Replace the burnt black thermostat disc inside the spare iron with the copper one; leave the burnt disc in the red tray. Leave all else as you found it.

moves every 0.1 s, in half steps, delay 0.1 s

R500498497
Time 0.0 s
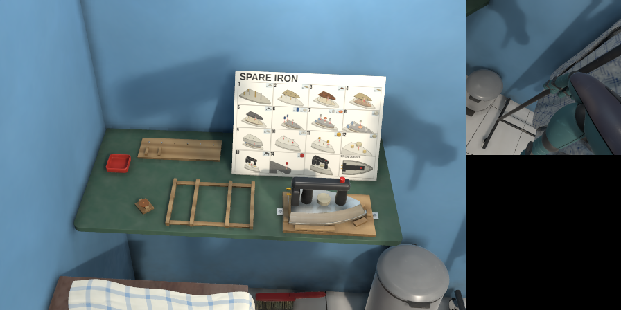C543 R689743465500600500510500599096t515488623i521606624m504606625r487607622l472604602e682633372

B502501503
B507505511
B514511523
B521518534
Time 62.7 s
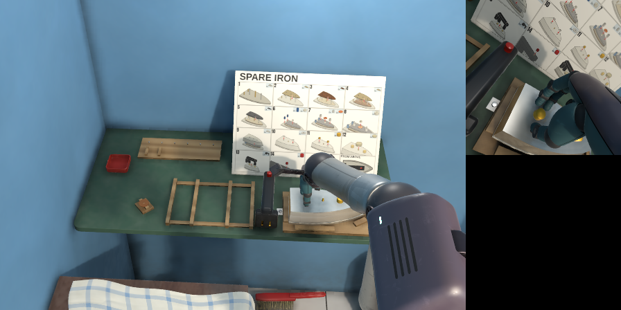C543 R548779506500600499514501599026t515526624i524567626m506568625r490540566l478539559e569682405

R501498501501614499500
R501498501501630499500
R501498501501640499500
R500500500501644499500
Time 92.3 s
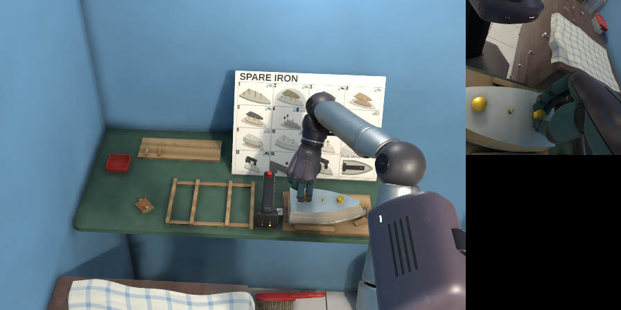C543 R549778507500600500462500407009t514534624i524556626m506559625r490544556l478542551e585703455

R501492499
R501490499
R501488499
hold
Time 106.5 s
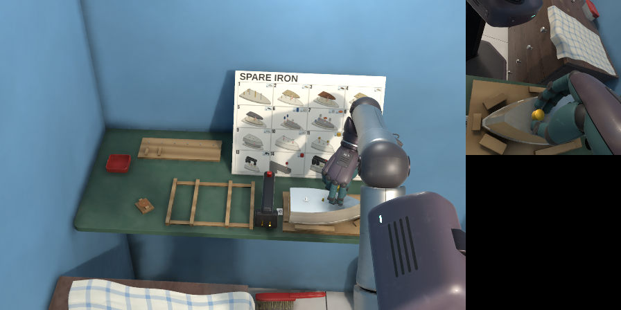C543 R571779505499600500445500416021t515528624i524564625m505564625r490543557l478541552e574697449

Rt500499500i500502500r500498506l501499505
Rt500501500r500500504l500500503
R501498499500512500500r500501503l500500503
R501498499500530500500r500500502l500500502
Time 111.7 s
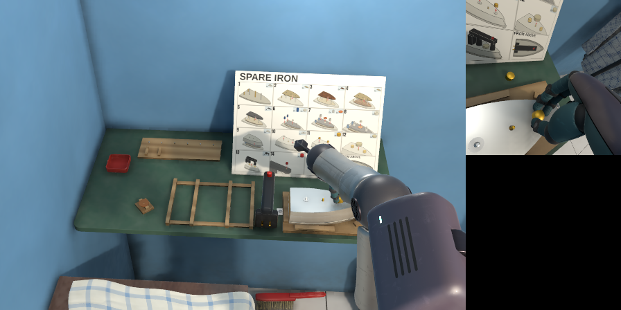C543 R571779506500600499573501569009t517533624i525557626m506557625r490540560l479540555e564683411

R500498497501406499500m500492497r500501497l500501498
R503498497503420500500
R503496497501432501500
R504496498501438501500m499491496r499501499l500501499
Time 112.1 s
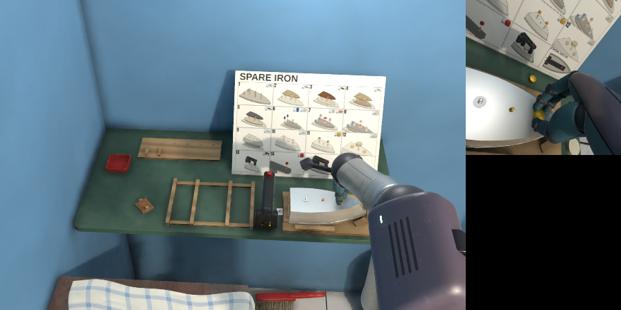C543 R571779505500600499524501597009t516533624i525557626m507558626r490541557l479541552e572681402

R504498498500442500500
R504498498501442499500
R504498498501442499500r500501499l500501499
R506498500501440501500
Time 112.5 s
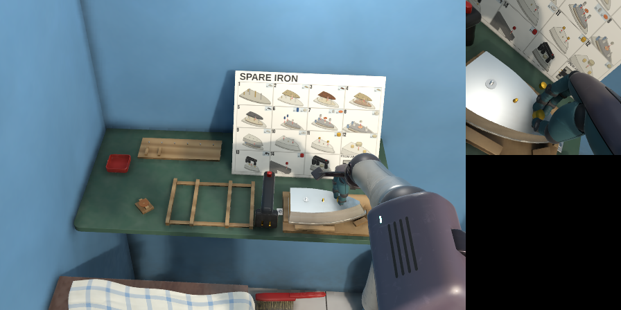C543 R571779505501600499495501600009t516533624i525557626m506558626r490542557l478541552e573681402

R504498501501440501500
R504498501501438501500
R503498500501424501500
R504498501500402503500
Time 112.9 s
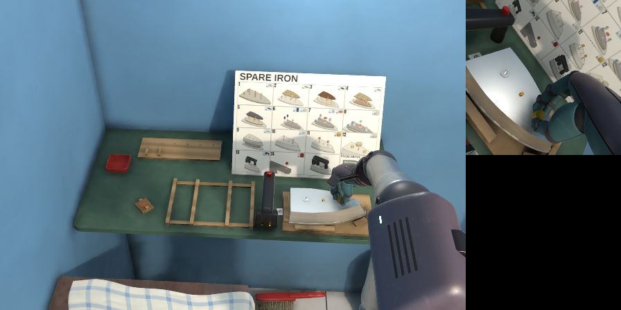C543 R571779505501600499462501593009t516533624i525557626m506558626r490543556l478542551e572682406

R503498503500382503500
R503498503500366503500
R503498503500356503500
R504498501500352503500
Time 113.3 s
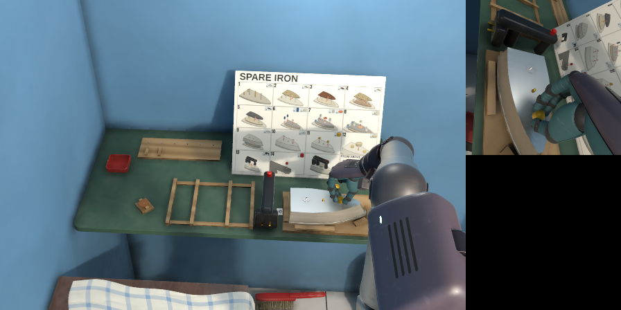C543 R571779505502600500414502551009t516533624i525556626m506557626r490543556l478542551e572684419

R503498500500350503500
R503498500497350503500
R503498500497350503500
R503498500496350502500
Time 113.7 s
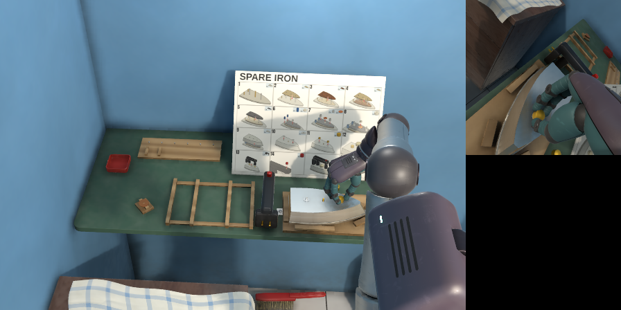C543 R571779505501600501404501471009t516533624i525556626m506557626r490543556l478542551e574690437

R501498501497372500500t499507498i499496499m500495498e485540562
R501498501497414500500t500501500i500499500m500499500
R500498500499456501500t500498500i500502500m500502500
R501498499499482501500t500496500i500503500m500504500
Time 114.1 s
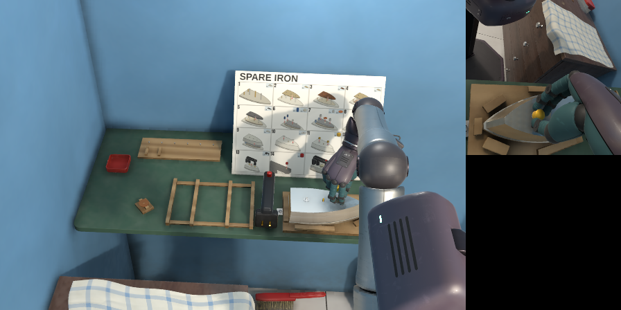C543 R571779505500600500443500418011t516532625i525558626m506558626r490543556l478542551e573697449

Rt499491499i500510499m500510499r500499502l500499501
Rt499492500i499511499m500511499r500499504l500499502
Rt499497500i499508499m500506499l501498505
Ri499502500r500499506l501499503
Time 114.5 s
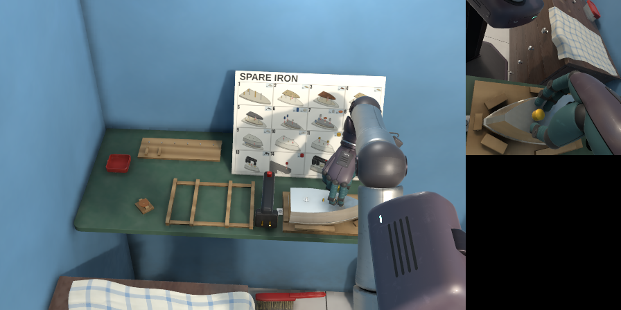C543 R571779505500600500446500416028t515524624i524567625m506568625r490541559l478541552e573698449

R501498499500502500500t500502500m501499500l501498505
R501498499500514500500r500499505l500499504
R501500499500532500500i500499500r500500502l500499504
R503500497500566500500r500500502
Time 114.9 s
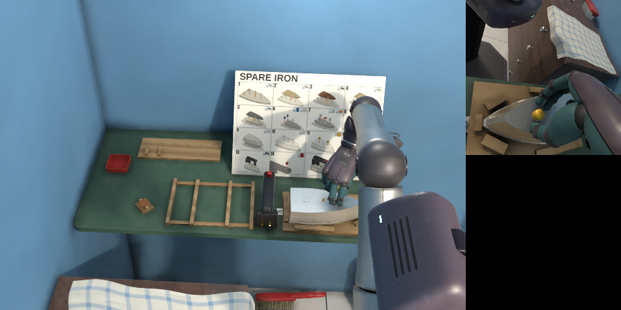C543 R571779505500600500443500418027t515526624i524568625m507568625r490540565l478539558e573698449

R503500497501602499500
R501498496501628501500
R501496499501642501500
R501496499501646501500
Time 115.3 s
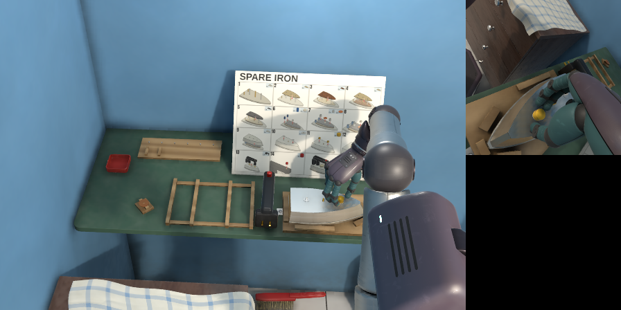C543 R571779505501600500408501460027t515526624i524567625m507568625r490540566l478539560e575694444

R501496499501646501500
R500498497501646501500
R500498497501646501500
R501498496503636500500
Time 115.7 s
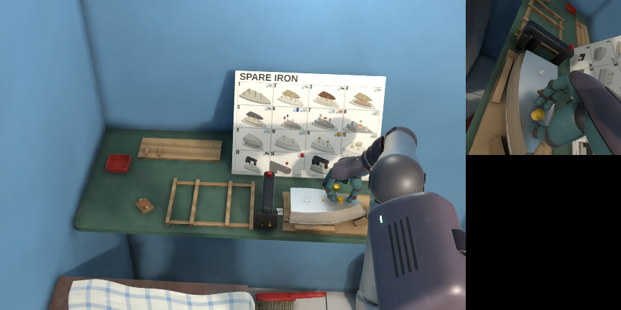C543 R571779506500600499408501540027t515526624i524567625m507568625r490540566l478539560e574686427

R503498497503624500500
R503498497503610500500
R500498500503590500500
R499496501503574500500
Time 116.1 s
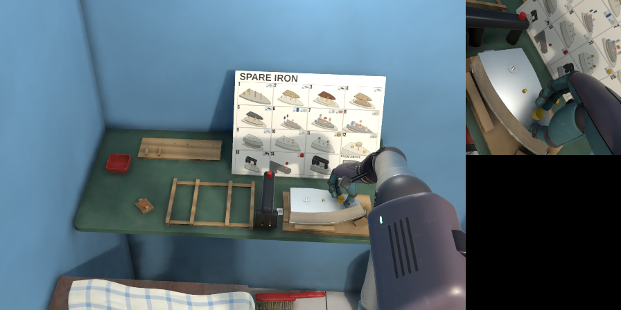C543 R572779505500600499455501589027t515526624i524567625m507568625r490540566l478539560e572682410

R497496500503562500500
R497496500501558499500
R497498500500558500500
R499498501501558501500
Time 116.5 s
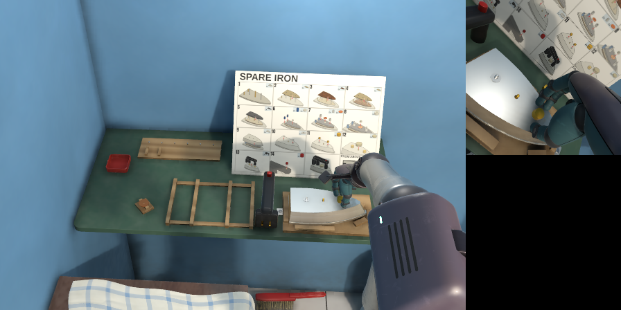C543 R571779505500600499490501599027t515526624i524567625m507568625r490540566l478539560e573682403

R499500501501558501500
R501500501503558500500
R501498501501558499500
R501498501500564500500
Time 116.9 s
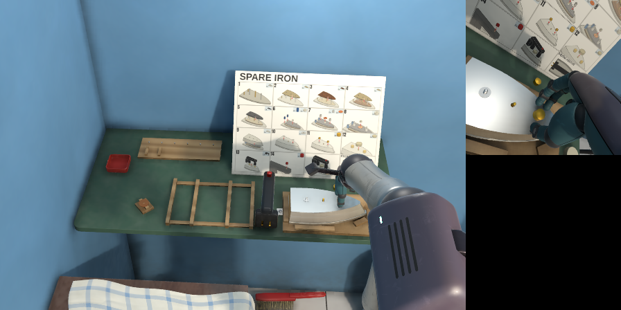C543 R571779505500600499522501598027t515526624i524567625m507568625r490540566l478539560e573681402

R503498503500582500500
R503498503501602499500
R503498503501620499500e431512562
R501498501501634499500
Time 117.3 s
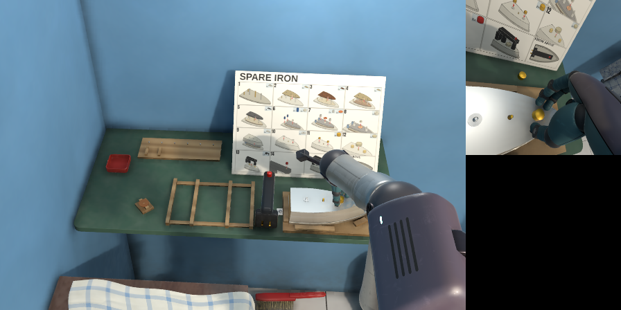C543 R571779505500600499570501572027t515526624i524567625m507568625r490540566l478539560e567682408

R500498500501642499500
R499500499501646499500
R500500497500646500500
R500502497500646500500t500502500i500498500m500498500
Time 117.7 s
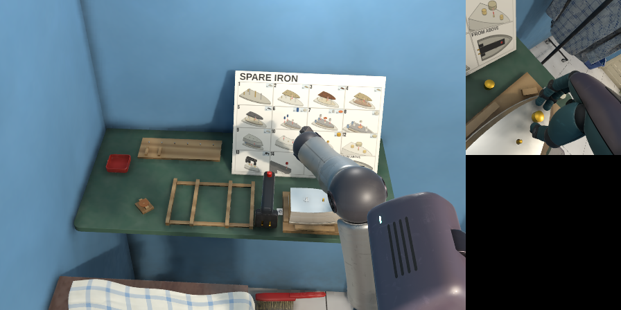C543 R572778505500600500599500510027t515526624i524567625m507568625r490540566l478539560e555686419

R501502499499646501500t500505500i500495500m500495500
R500502500500646503500
R500502500500614503500t500505500i500495500m500495500
Rt500504500i500495500m500495500
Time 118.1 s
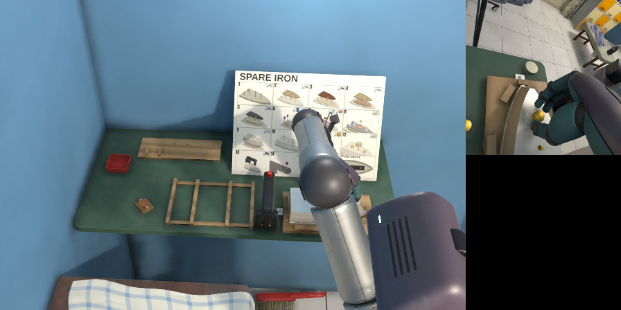C543 R571778505501600501576500435018t515530624i524563625m507563625r490540566l478539560e544696436

Rt500505500i500495500m500495500
R501500499499506501500t500499500i500495500m500495500
Ri500495500m500501500
R501500499499494501500t500506498i499499499m499498499
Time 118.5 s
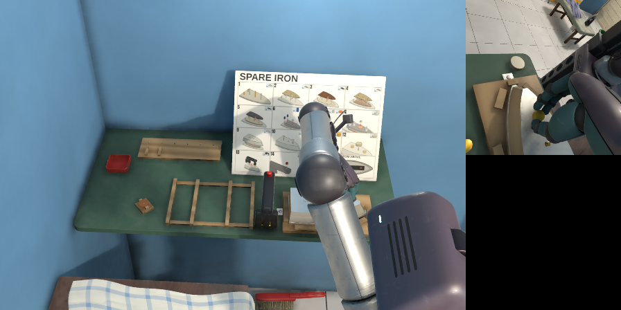C543 R571779505501600500562500422013t515531625i524558626m507559626r490540566l478539560e543700442

R500498500501464501500t501513497i499498499m499496498r500500498l501500498
R500498500501420501500t501515496i499497498m499494498r500500497
R500498497500382500500t501511497m500495498l501501497
R501498496500360500500i499495498r500500497e545438395
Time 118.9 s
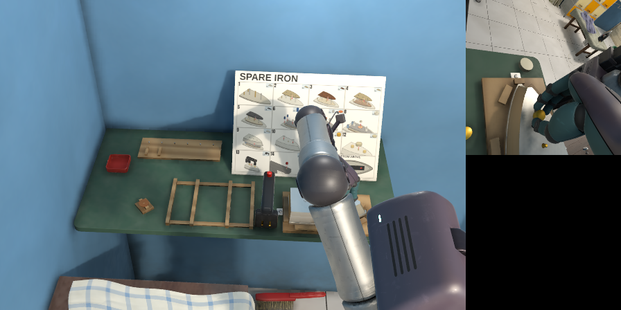C543 R571779506500600500580500439010t516533624i524558625m506559625r490540564l479539558e543698439

R501498499499352499500t500512496r500500497l501500497
R501498499500350500500t499514496i499494498m500495498l500500498
R501498499501350499500t499515495m500494497r500500497l500500498
R500498497501350499500l500500498
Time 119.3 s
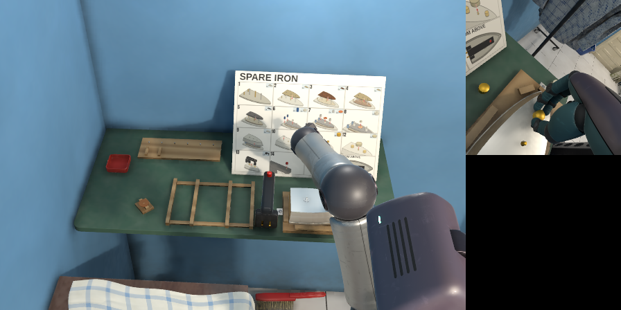C543 R571779505499600499599501516010t517533624i524557625m506558625r490540561l479540555e552688422

R500498497501360499500r500501497l500501498
R500498497501376499500t498515495l500501498
R501498499501390499500
R501498499503406500500i498494498r500501498l500501498
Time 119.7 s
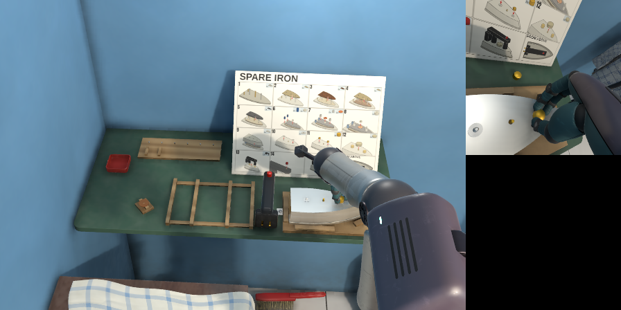C543 R571779505500600499560501580009t516534624i524557625m506559625r490541558l479541552e566682408

R503496500503422500500
R503496500501434501500
R503496500501440501500t499513496r499502499
R504498501500442500500
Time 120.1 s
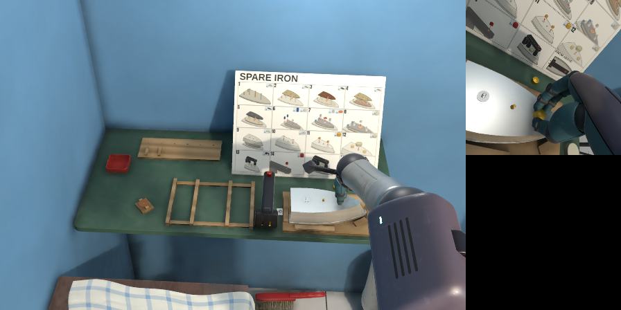C543 R571779505500600499520501598009t515534624i524558625m506560625r490542556l478541551e572682402

R506498500501442499500
R506498500501440499500
R503498500503440500500
R503498500501438501500
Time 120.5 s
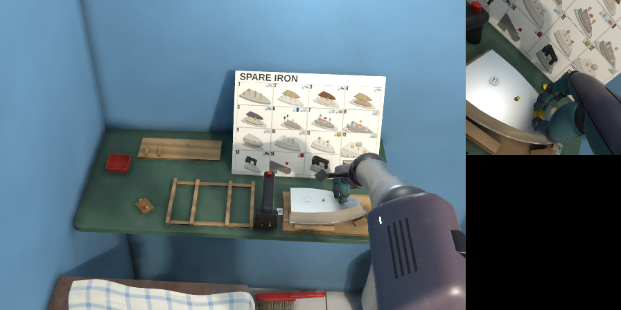C543 R571779505501600499487501599009t516534624i524558625m506560625r490543556l478542551e573682403

R503498500501438501500
R503498500500422500500
R503498503500402500500
R501498501500380500500
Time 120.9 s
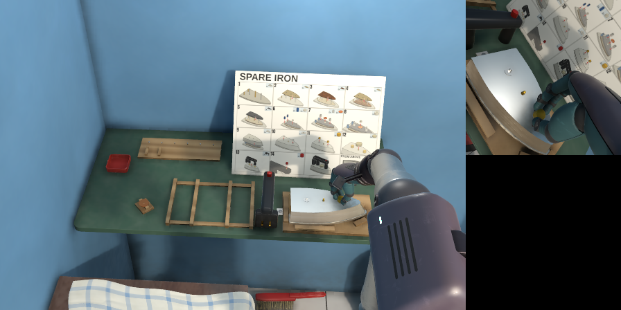C543 R571779505501600499452501588009t516534624i524558625m506560625r490543556l478542551e572682407

R501498501500366503500
R501498501500356503500
R501498501500352503500
R501498499499350501500
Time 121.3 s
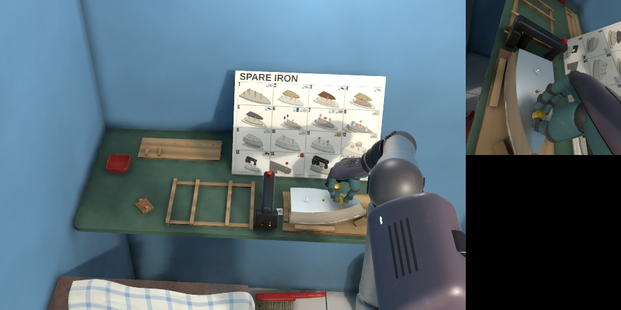C543 R571779505501600501403501523010t515534624i524558625m506559625r490543556l478542551e573687429

R501498499497350500500
R501500496497350500500
R500500497496350499500
R500498497496370499500t499507498i499496499m500496499
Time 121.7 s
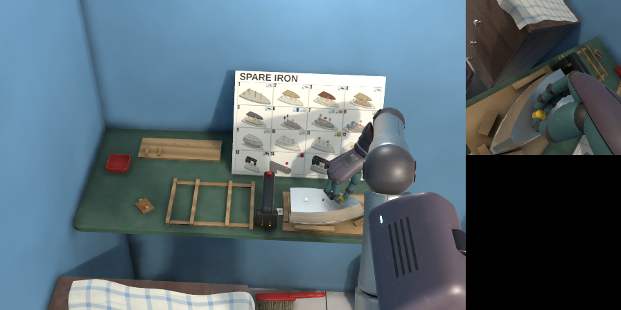C543 R571779506500600502412501452010t515534624i524557625m506559625r490543556l478542551e574693441

R500498497496412499500t500501500i501500500m500499500
R501498496497454500500t500498500i500502500m500502500
Rt500497500i500504500m500505500
Rt499494500i500509500m500508500r500499502l500499501
